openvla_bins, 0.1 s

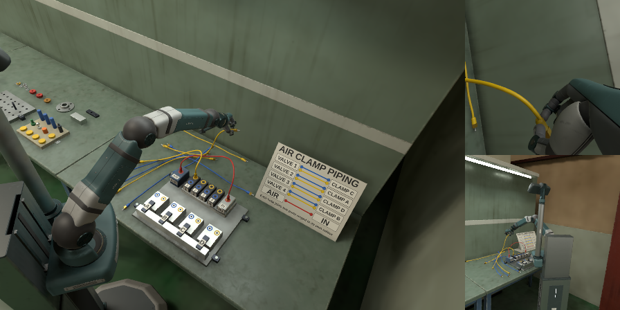R 8 -114 1389, 47 58 67, 13 -79 60, 1, tips 18 35 107, 19 57 108, 6 45 63. Base. Camera 1156, 9 -71 -70

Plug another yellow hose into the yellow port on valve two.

127 116 114 131 129 132 0 128 126 129 128 129 129 128 128 128 128 128 128
